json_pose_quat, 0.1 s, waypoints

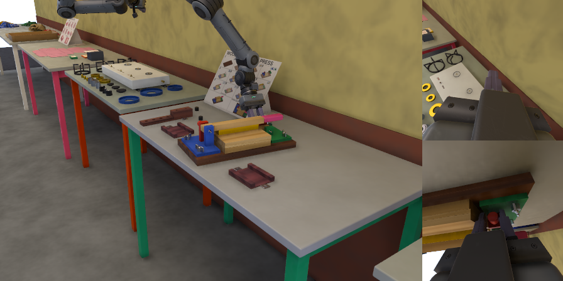R 239 -711 877, -25 -57 -78, 92 -39 0, 31. L 535 408 1262, 80 43 -42, 48 -88 0, 0. Base. Camera -958 -1588 1407, 67 64 -38, 69 -72 0
{"right": {"position": [0.239, -0.711, 0.877], "rotation": [0.181, 0.786, 0.521, -0.278], "gripper": 0.031}, "left": {"position": [0.535, 0.408, 1.262], "rotation": [0.134, -0.817, -0.207, -0.521], "gripper": 0.000}, "base": [0.000, 0.000, 0.000]}

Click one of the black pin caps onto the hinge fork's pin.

{"right": {"position": [0.247, -0.692, 0.928], "rotation": [0.180, 0.789, 0.519, -0.275]}}
